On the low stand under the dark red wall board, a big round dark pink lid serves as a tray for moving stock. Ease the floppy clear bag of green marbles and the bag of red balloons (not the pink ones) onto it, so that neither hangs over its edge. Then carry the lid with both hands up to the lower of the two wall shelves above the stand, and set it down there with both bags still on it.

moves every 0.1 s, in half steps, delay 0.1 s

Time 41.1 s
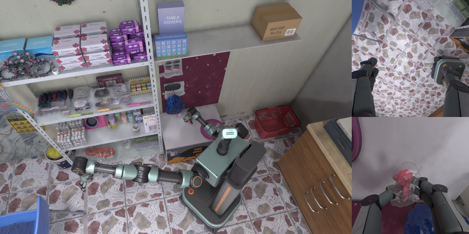C556 R534955554490596527404498471013t500477646i512506647m488508647e593906480 L381829363500600500571500570126t500575645i512426647m488426647e454801362

R567496495496534500500
R567498495495534499500
R567498495495534499500
R567498495496534500500
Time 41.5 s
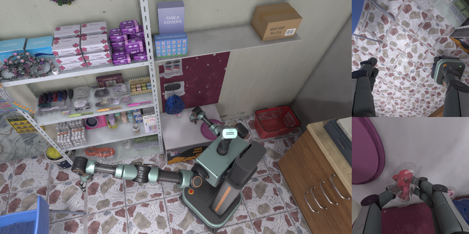C556 R549955553498597525400498498013t500477646i512506647m488508647e604908480 L381829363500600500571500570126t500575645i512426647m488426647e454801362

R568498496496534500500
R568498496494536501500
R570498495494536501500
R569500493495534499500
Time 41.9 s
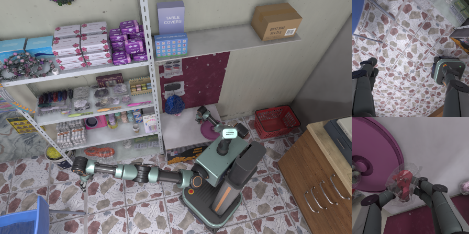C556 R564955552503598522403498525013t500477646i512506647m488507647e616908482 L381829363500600500571500570126t500575645i512426647m488426647e454801363

R567500495495534499500
R563498497496532500500
R555498497496526500500
R540498497497520499500
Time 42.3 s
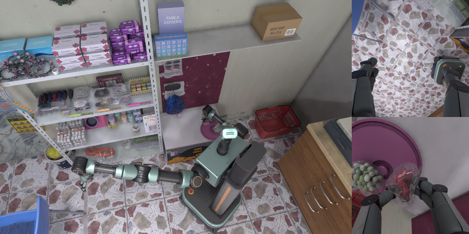C556 R578955550508598516413499549013t500477646i512506647m488507647e629904485 L381829363500600500571500570126t500575645i512426647m488426647e454801363

R521498499497512499500
hold
R502498499500500500500
hold
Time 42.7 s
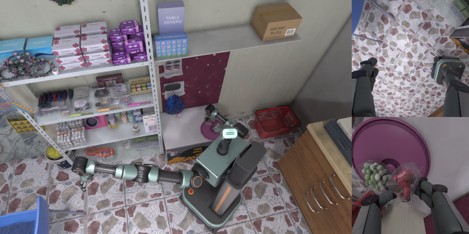C556 R584955550510599513418501557013t500477646i512506647m488507647e634902486 L381829363500600500571500570126t500575645i512426647m488426647e454801363

hold
R500498500
hold
hold
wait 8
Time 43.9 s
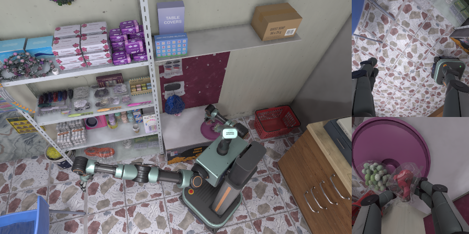C556 R583955550510599514418501557013t500477646i512506647m488507647e634902486 L381829363500600500571500570126t500575645i512426647m488426647e454801363

hold
hold
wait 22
R502520499
R502540499
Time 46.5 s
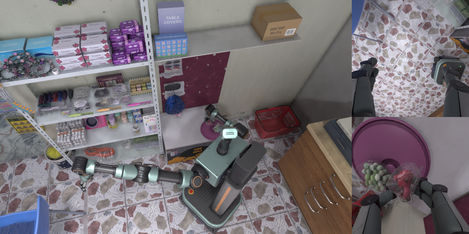C556 R583955550510599514418500557013t500477646i512506647m488507647e634902486 L381829363500600500571500570126t500575645i512426647m488426647e454801363

R501550497
R501546497
R502540499
R500534500
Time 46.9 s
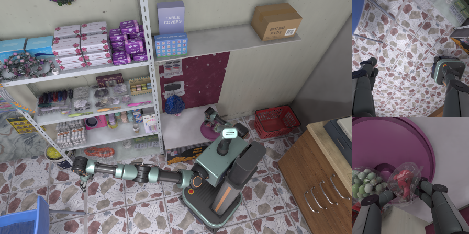C556 R584966550510599514418501557013t500477646i512506647m488507647e631905483 L381829363500600500571500570126t500575645i512426647m488426647e454801363

R500520500
hold
Ri500499500
hold
hold
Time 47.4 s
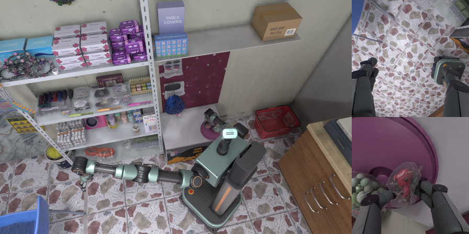C556 R583970550510599514418501557013t500477646i512506647m488507647e629906482 L381829363500600500571500570126t500575645i512426647m488426647e454801363

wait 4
Rt500497500i500506501m500506501
Rt500488500i500522501m500522501
Rt500482500i500531500m500527500
Rt500484499i500524499m500524499
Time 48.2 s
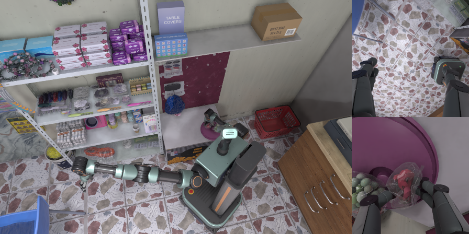C556 R583970550510599514418501557023t500473646i512513648m488513648e629906482 L381829363500600500571500570126t500575645i512426647m488426647e454801363

Ri500518498m500519498
Rt500494500m500511499
hold
Rt500497500
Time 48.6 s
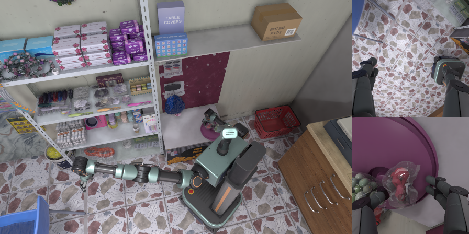C556 R583970550510599514418501557064t500458645i512539647m488540646e629906482 L381829363500600500571500570126t500575645i512426647m488426647e454801363

hold
hold
hold
hold
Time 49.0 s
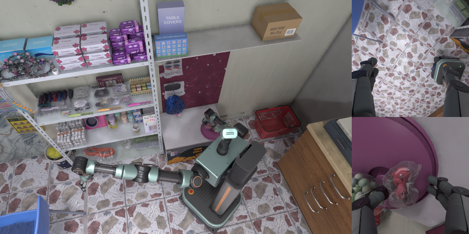C556 R583970550510599514418501557068t500457645i512542646m488542646e629906482 L381829363500600500571500570126t500575645i512426647m488426647e454801363

R502476499500504500500t500494500i500504500m500504500
R502448499501508502500t500491500i500506500m500506500
R505426501499512503500t500491500
R515416502498516501500t500496500
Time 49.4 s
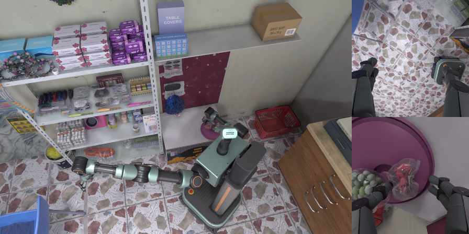C556 R584962550510599514420500560078t500450645i512546647m488546647e631905483 L381829363500600500571500570126t500575645i512426647m488426647e454801363

R544440506499524503500t500501500
R572474508498532504500t500503500i500501500m500501500
R588492510498534504500
R591498511499534505500
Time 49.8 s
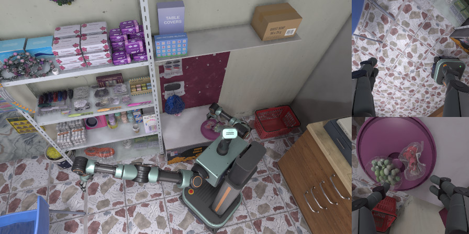C556 R595952551511599511434499575080t500450645i512547646m488547646e643896489 L381829363500600500571500570126t500575645i512426647m488426647e454801363

R591500511499534505500
R591502511498534504500
R591514511498534504500
R583528510499530503500
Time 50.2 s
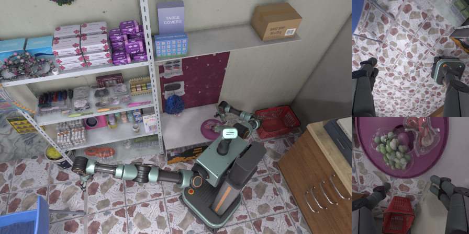C556 R614953553510599507455498589080t500451645i512548646m488548646e662877494 L381829363500600500571500570126t500575645i512426647m488426647e454801363

R560552510499520503500
R533572508
R516568504 L502498499
R507546500
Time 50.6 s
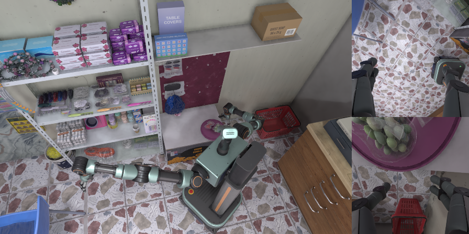C556 R626966555509600505467499594080t500451645i512548646m488548646e664876493 L381829363500600500571500570126t500575645i512426647m488426647e454801363

R504524500502500499500
hold
hold
R499498498
R499500498
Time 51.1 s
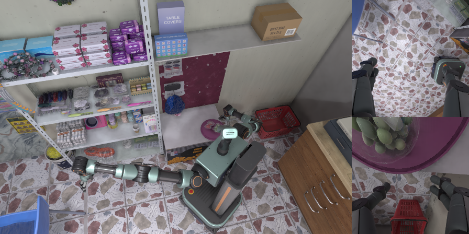C556 R626970556509599505466498594080t500451645i512548646m488548646e661882490 L381829363500600500571500570126t500575645i512426647m488426647e454801363

R501514497
R500528496
R491524494
R483510492
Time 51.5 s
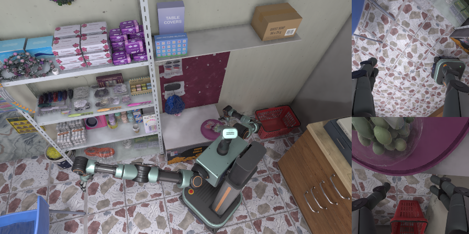C556 R626974555509599505466498594080t500451645i512548646m488548646e659885489 L381829363500600500571500570126t500575645i512426647m488426647e454802363

R480502486
R476500484
R463500473500504500500
R452500464500506500500
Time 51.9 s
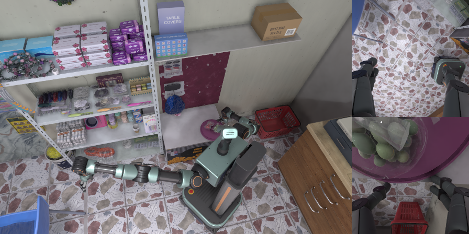C556 R622975553509599506466498594080t500451645i512548646m488548646e657888487 L381829363500600500571500570126t500575645i512426647m488426647e454801363

R432500450498508504500
R498498501500500500500t500494500m500501500
R498496501501500502500t500489500i500496501
R498496501500504500500t500487500i500495501 L495506491
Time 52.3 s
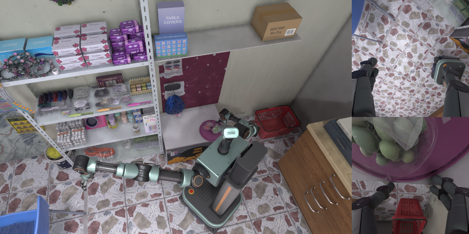C556 R621975550515599508464498593073t500459646i512551646m488548647e657891485 L382828364499600500571501570126t500575645i512426647m488426647e454802364

L498502497e504496495
Rt500499500 L503496505e504496500
R509500499t500503500 L507494508e498504508
R504500500i500500499 L506496506e506490499
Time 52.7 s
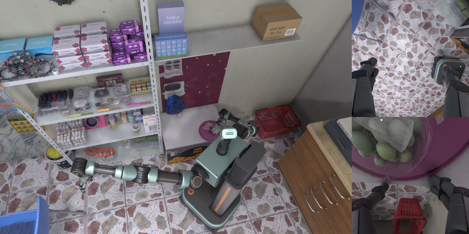C556 R620974550516598508465498593083t500447646i512547647m488548647e656890485 L380829362500600500571500570126t500575645i512426647m488426647e454801362

R500498500500500500500i500501500 L502500499e512482488
Le505488490
L502498496e501498497
L502498496e496510505
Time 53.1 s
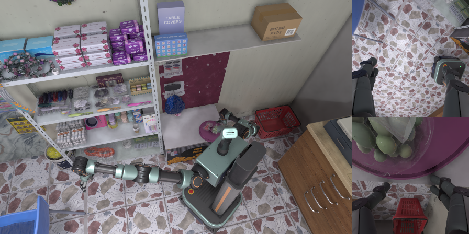C556 R621974550516598508465498594081t500450646i512548647m488548647e656890485 L381829363500600500571500570126t500575645i512426647m488426647e455799361

R500498500499500503500
R500496500499502505500
R500496500499504505500
R500496500499502505500
